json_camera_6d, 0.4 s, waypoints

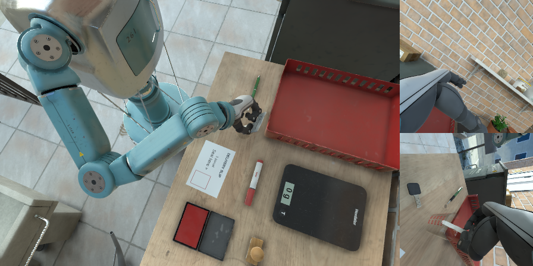R 153 -24 628, 61 51 60, 45 -85 26, 1, tips 18 34 106, 19 56 108, 6 44 66. L 95 -325 389, 2 98 -19, -99 4 13, 96, tips 15 12 123, 21 -106 124, 4 -106 125. Camera 679, -9 -33 -94
{"right": {"position": [0.153, -0.024, 0.628], "rotation": [-0.647, -0.114, 0.754, 0.452, -0.854, 0.258], "gripper": 0.001, "thumb": [0.018, 0.034, 0.106], "index": [0.019, 0.056, 0.108], "middle": [0.006, 0.044, 0.066]}, "left": {"position": [0.095, -0.325, 0.389], "rotation": [-0.134, -0.184, -0.974, -0.991, 0.043, 0.129], "gripper": 0.096, "thumb": [0.015, 0.012, 0.123], "index": [0.021, -0.106, 0.124], "middle": [0.004, -0.106, 0.125]}}

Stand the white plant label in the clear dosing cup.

{"right": {"position": [0.146, -0.020, 0.652], "rotation": [-0.648, -0.113, 0.753, 0.451, -0.854, 0.259], "gripper": 0.000, "thumb": [0.018, 0.035, 0.105], "index": [0.020, 0.054, 0.107], "middle": [0.006, 0.044, 0.066]}, "left": {"position": [0.095, -0.326, 0.389], "rotation": [-0.134, -0.184, -0.974, -0.991, 0.043, 0.129], "gripper": 0.096, "thumb": [0.015, 0.012, 0.123], "index": [0.021, -0.106, 0.124], "middle": [0.004, -0.106, 0.125]}}
